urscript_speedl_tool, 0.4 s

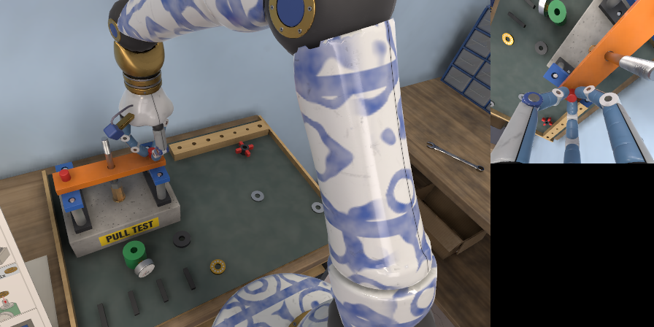R -129 486 474, 1 100 -1, -62 1 78, 11, tips 0 -14 147, 12 7 147, -12 7 147. Base. Camera 1453, 8 73 68, 99 -11 0

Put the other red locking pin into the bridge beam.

speedl(in_tool([0.000, 0.001, -0.006, 0.00, 0.00, 0.00]), a=5)
rq_move(219)
set_thumb([0.000, -0.019, 0.003])
set_index([0.021, 0.014, 0.005])
set_middle([-0.021, 0.013, 0.005])
set_base([0.000, 0.000, 0.000])
